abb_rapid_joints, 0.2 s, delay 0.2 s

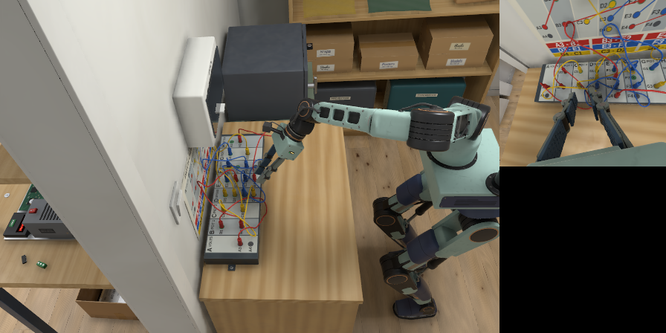R joints -58 56 -77 114 -79 -54 99, 630 74 953, 57 16 -80, 26 -97 0, 28. Torso joints 332. Base. Camera 506 942 2005, 12 -65 -75, -99 -7 -10
MoveAbsJ [-58.4,55.7,-76.7,113.6,-78.9,-53.7,99.4], vmax, fine, tool0;
g_MoveTo 27.5;
Set_torso [331.9];
Set_base [0.0,0.0,0.0];

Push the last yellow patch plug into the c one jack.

MoveAbsJ [-71.4,51.4,-84.8,130.0,-77.0,-49.1,98.0], vmax, fine, tool0;
Set_base [0.0,0.1,0.0];
